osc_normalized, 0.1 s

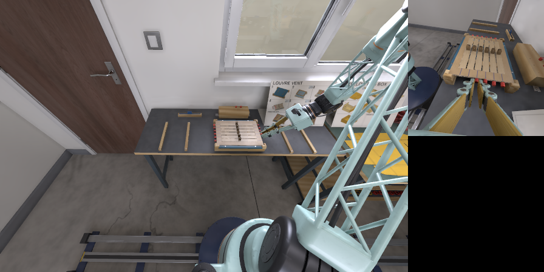R 625 -179 46, -1 71 -71, 100 0 -1, 11. Base. Head 0 50. Camera 56 210 707, 64 0 -77, 0 -100 0

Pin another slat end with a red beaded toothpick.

[0.000, 0.000, 0.000, 0.000, 0.000, 0.000, 1.00, 0.000, 0.000, 0.000, 0.000, 0.000]
